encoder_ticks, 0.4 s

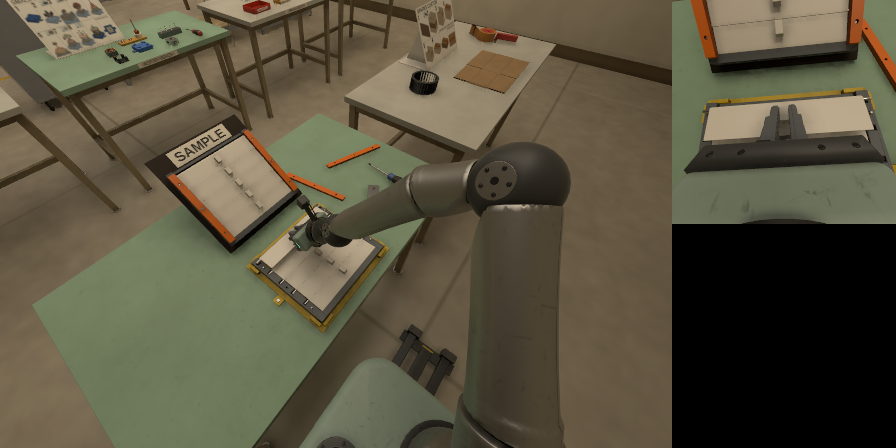R joints -31 49 40 114 -2 -13 140, 253 576 63, -2 73 -68, 100 2 0, 13. Torso joints 530. Base. Camera -12 197 712, 45 38 -81, 64 -77 0
1699,2605,2500,3341,2026,1896,3640,13,530,0,0,2048

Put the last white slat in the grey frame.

1688,2626,2487,3334,2026,1883,3630,0,530,0,0,2048
